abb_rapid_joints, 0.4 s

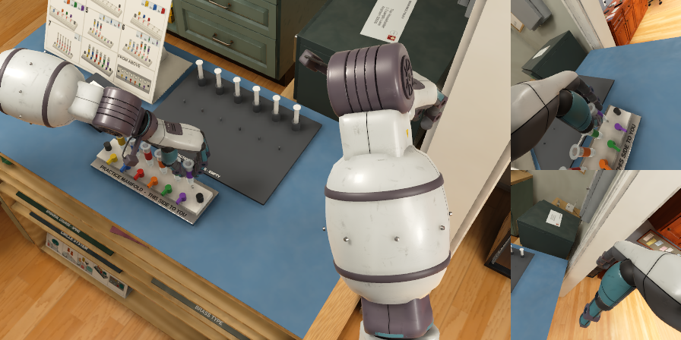R joints 114 31 -47 91 57 -109 42, 792 -155 491, 0 0 -100, 100 0 0, 119, tips 21 -14 152, 30 130 154, 6 130 155. L joints 126 69 -111 124 63 -50 43, 643 249 110, 0 0 -100, -92 38 0, 7, tips 22 -44 153, 33 -72 154, 9 -69 154. Torso joints 471. Base. Camera 285 -440 1189, 36 44 -82, 76 -65 -2
T_ROB_R: MoveAbsJ [113.9,31.1,-46.5,91.1,57.1,-109.4,41.9], vmax, fine, tool0;
T_ROB_R: g_MoveTo 119.0;
T_ROB_R: Set_thumb [21.3,-13.6,151.9];
T_ROB_R: Set_index [30.0,129.6,153.6];
T_ROB_R: Set_middle [5.7,130.3,154.5];
T_ROB_L: MoveAbsJ [125.6,68.9,-110.7,124.2,63.2,-49.8,43.4], vmax, fine, tool0;
T_ROB_L: g_MoveTo 6.5;
T_ROB_L: Set_thumb [21.9,-43.7,152.6];
T_ROB_L: Set_index [33.2,-72.3,154.4];
T_ROB_L: Set_middle [8.8,-68.9,154.0];
Set_torso [471.2];
Set_base [0.0,0.0,0.0];

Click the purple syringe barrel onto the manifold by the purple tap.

T_ROB_R: MoveAbsJ [114.0,31.0,-46.5,91.0,57.1,-109.5,41.9], vmax, fine, tool0;
T_ROB_R: Set_thumb [21.2,-13.5,151.9];
T_ROB_R: Set_index [30.0,129.5,153.6];
T_ROB_R: Set_middle [5.7,130.2,154.5];
T_ROB_L: MoveAbsJ [124.9,68.9,-111.0,123.9,62.3,-49.1,43.7], vmax, fine, tool0;
T_ROB_L: g_MoveTo 0.0;
T_ROB_L: Set_thumb [23.9,-54.7,149.6];
T_ROB_L: Set_index [32.2,-65.3,152.4];
T_ROB_L: Set_middle [8.8,-63.9,152.0];
Set_base [0.1,0.0,0.0];
